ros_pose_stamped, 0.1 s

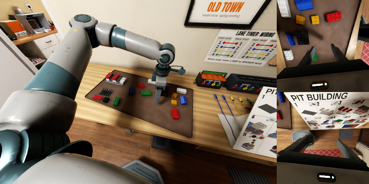R 415 -438 253, 0 0 -100, 0 -100 0, 128. L 521 75 77, 0 1 -100, -97 -23 0, 72. Base. Head 23 46. Camera 129 30 500, 64 28 -72, 39 -92 0
right_pose: {position: {x: 0.4150, y: -0.4377, z: 0.2529}, orientation: {x: -1.000, y: 0.000, z: 0.001, w: 0.000}}
right_gripper: {position: 0.1280}
left_pose: {position: {x: 0.5207, y: 0.0754, z: 0.0768}, orientation: {x: -0.783, y: 0.622, z: 0.001, w: 0.003}}
left_gripper: {position: 0.0724}
base: {forward: 0.0000, left: 0.0000, turn_left: 0.000}
head: {pan: 0.403, tilt: 0.794}

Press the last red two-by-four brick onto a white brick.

right_pose: {position: {x: 0.4151, y: -0.4376, z: 0.2528}, orientation: {x: -1.000, y: 0.000, z: 0.001, w: 0.001}}
left_pose: {position: {x: 0.4985, y: 0.0015, z: 0.0659}, orientation: {x: -0.794, y: 0.609, z: -0.002, w: 0.001}}
